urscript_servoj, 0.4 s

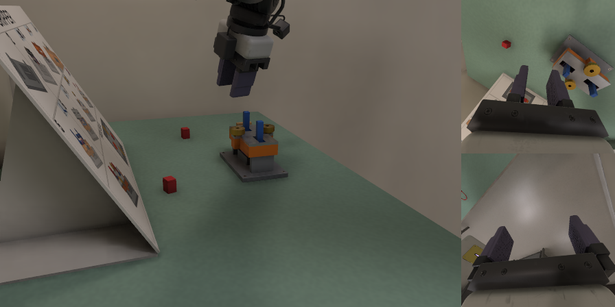R joints 112 11 -88 93 -65 88 22, 446 68 321, -4 14 -99, 88 -46 -10, 94. L joints 96 62 -101 98 -104 73 -34, 579 405 134, 32 10 -94, -90 -27 -33, 33. Torso joints 256. Base. Camera -124 658 264, 89 -31 -33, -33 -94 1
servoj([1.9464, 0.1872, -1.5292, 1.6221, -1.1431, 1.5274, 0.3804]) # right
rq_move(0) # right
servoj([1.6786, 1.0841, -1.7628, 1.7120, -1.8165, 1.2679, -0.6010]) # left
rq_move(164) # left
set_torso([0.256])
set_base([0.000, 0.000, 0.0000])

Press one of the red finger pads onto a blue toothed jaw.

servoj([1.6211, 1.0518, -1.6932, 1.5894, -1.7947, 1.2481, -0.0615]) # left
